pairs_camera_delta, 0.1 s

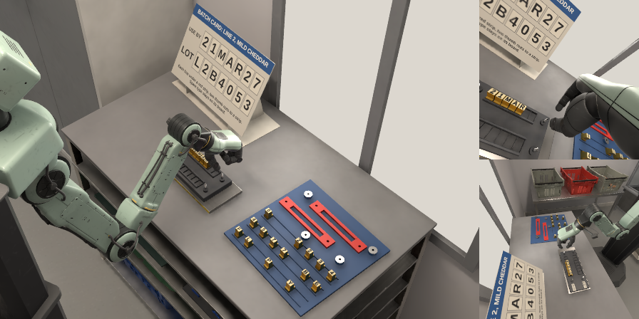R -50 11 1836, 2 67 74, 82 -43 37, 8, tips 20 36 149, 21 76 150, 8 52 88, -13 48 80. Camera 2249, 0 -68 -73

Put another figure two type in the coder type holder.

position x=+35 y=+26 z=-28 rotation rx=-0.3 ry=+0.1 rz=+0.2 grip=+1 thumb thumb_x=+0 thumb_y=+0 thumb_z=+0 index index_x=+0 index_y=+0 index_z=+0 middle middle_x=+0 middle_y=+1 middle_z=+2 ring ring_x=+0 ring_y=+0 ring_z=+0
